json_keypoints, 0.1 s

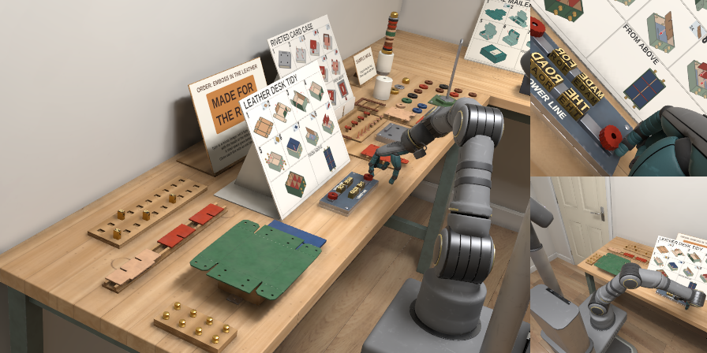R 359 -390 38, 0 0 -100, 100 -1 0, 26, tips 12 14 105, 11 68 105, 5 37 62. Base. Camera -93 1316 887, 37 -81 -46, -87 -47 12
{"arm": {"points": [358.6, -389.4, 158.3, 335.7, -389.5, 38.2, 381.9, -389.7, 38.3], "thumb": [12.5, 13.7, 104.7], "index": [11.2, 68.1, 105.5], "middle": [5.4, 37.0, 61.9]}, "base": [0.0, 0.0, 0.000]}

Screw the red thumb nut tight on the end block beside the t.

{"arm": {"points": [352.6, -370.9, 158.0, 331.0, -370.7, 38.0, 374.3, -370.8, 38.0], "thumb": [12.5, 13.6, 104.6], "index": [13.2, 62.1, 105.5], "middle": [5.4, 36.9, 61.7]}}
